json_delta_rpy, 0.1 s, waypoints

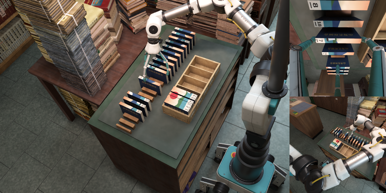R 655 -97 136, 0 30 -95, -87 47 15, 154, tips 0 -86 200, 75 47 200, -65 37 203. Base. Camera -18 717 1397, 40 -42 -81, -84 -52 -15

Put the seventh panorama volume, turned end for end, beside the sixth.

{"arm": {"position": {"x": -2.8, "y": 0.4, "z": 36.7}, "rotation": {"roll": -0.1, "pitch": 0.0, "yaw": 0.0}, "grip": 0.80, "thumb": {"thumb_x": 0.0, "thumb_y": 7.0, "thumb_z": 0.9}, "index": {"index_x": -9.4, "index_y": -11.7, "index_z": 2.7}, "middle": {"middle_x": 0.3, "middle_y": -0.1, "middle_z": 0.0}}, "base": {"forward": 0.1, "left": -0.8, "turn_left": 0.0}}
